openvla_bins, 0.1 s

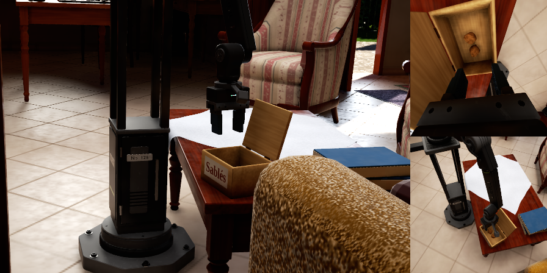R 56 -22 1483, -1 97 22, -88 10 -46, 50. Camera 513, 5 -96 -26

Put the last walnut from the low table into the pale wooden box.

121 118 122 130 128 130 136
